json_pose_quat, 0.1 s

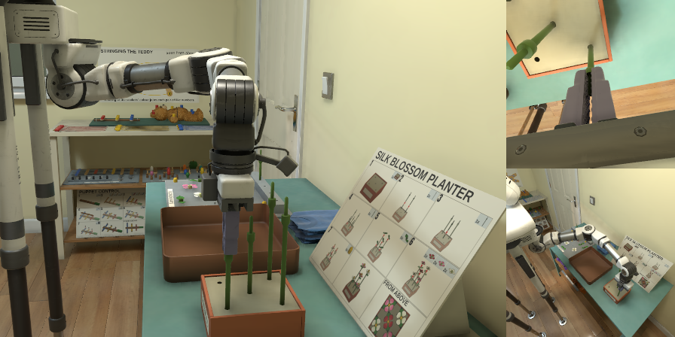R 539 -536 170, -2 1 -100, 1 -100 -1, 5. Base. Camera 434 -1248 466, 19 95 -23, 98 -19 2
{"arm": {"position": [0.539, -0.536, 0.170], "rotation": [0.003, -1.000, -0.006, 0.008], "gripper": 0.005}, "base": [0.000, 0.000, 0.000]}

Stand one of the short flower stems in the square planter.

{"arm": {"position": [0.540, -0.536, 0.169], "rotation": [0.002, -1.000, -0.006, 0.008], "gripper": 0.000}}
